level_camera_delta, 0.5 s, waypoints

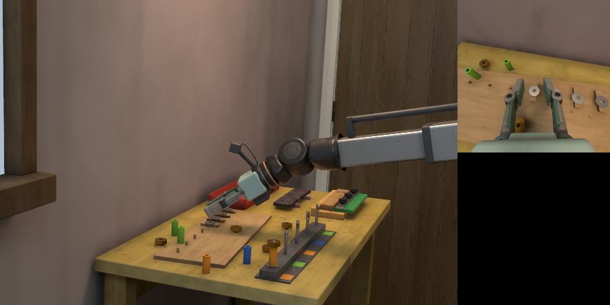R -19 391 1544, -81 57 9, 11 0 99, 36. Camera 1220, 1 17 99, 100 -4 0

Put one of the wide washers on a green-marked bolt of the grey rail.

R499521500
